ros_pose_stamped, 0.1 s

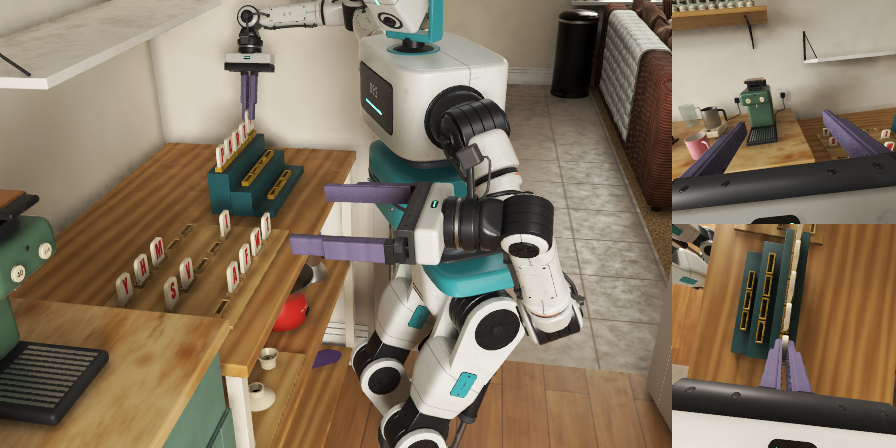R 323 -601 176, 15 31 -94, 90 -44 0, 7. L 363 452 366, 85 -52 -7, -52 -85 5, 128. Base. Camera 529 1238 760, -21 -87 -45, -97 25 -3
right_pose: {position: {x: 0.3228, y: -0.6014, z: 0.1758}, orientation: {x: -0.835, y: -0.521, z: -0.148, w: 0.094}}
right_gripper: {position: 0.0068}
left_pose: {position: {x: 0.3632, y: 0.4523, z: 0.3658}, orientation: {x: 0.709, y: -0.180, z: 0.651, w: 0.202}}
left_gripper: {position: 0.1280}
base: {forward: 0.0000, left: 0.0000, turn_left: 0.000}

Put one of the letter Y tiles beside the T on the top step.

right_pose: {position: {x: 0.3228, y: -0.6014, z: 0.1728}, orientation: {x: -0.835, y: -0.521, z: -0.148, w: 0.094}}
right_gripper: {position: 0.0000}
